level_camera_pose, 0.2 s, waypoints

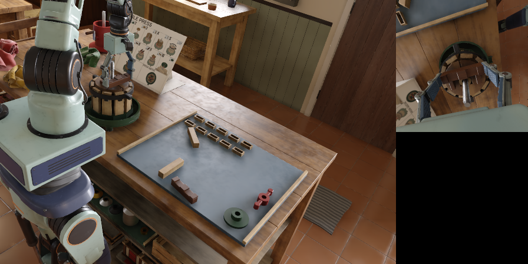R -217 639 1223, 0 100 0, -63 0 -78, 109. Base. Camera 830, 8 56 82, 99 -15 0
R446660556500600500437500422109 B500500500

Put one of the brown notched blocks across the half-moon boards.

R446661556500600500437500422099
